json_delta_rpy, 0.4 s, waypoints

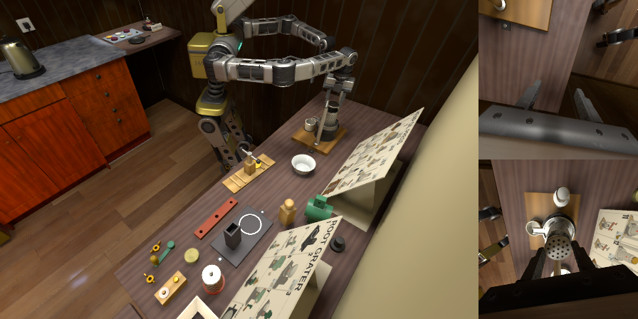R 571 -148 218, -1 0 -100, 97 -26 -1, 51. L 525 131 163, 0 1 -100, -87 50 1, 65. Base. Camera 341 -1164 846, -15 68 -72, 98 18 -4

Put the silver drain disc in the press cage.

{"right": {"position": {"x": 0.8, "y": -2.0, "z": -5.9}, "rotation": {"roll": 0.0, "pitch": -0.2, "yaw": -0.1}, "grip": 0.41}, "left": {"position": {"x": -0.2, "y": 0.1, "z": 0.1}, "rotation": {"roll": -0.7, "pitch": -0.1, "yaw": 0.1}}}
